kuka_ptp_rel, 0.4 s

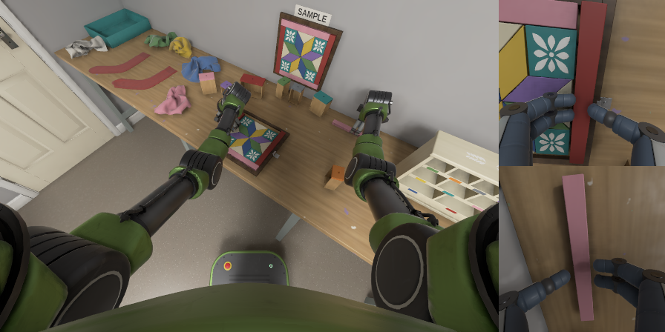R joints 24 46 49 -11 -55 -164, 724 -524 26, -1 -1 -100, -80 60 0, 29, tips 0 -24 130, 12 23 131, -12 23 131. L joints -16 46 49 -38 -81 -108, 739 100 29, 0 1 -100, 59 81 0, 15, tips 0 16 129, 12 -16 131, -12 -16 131. Torso joints 598. Base. Head 0 60. Camera 103 -2 747, 50 0 -87, 0 -100 0

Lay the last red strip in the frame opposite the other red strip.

R: PTP_REL {A1 -0.01, A2 0.34, A3 -2.05, A4 -0.25, A5 1.67, A6 0.41}
R: GRIP(29.5)
L: PTP_REL {A1 -0.08, A2 -0.15, A3 -0.39, A4 -0.06, A5 0.37, A6 0.40}
L: GRIP(0.5)
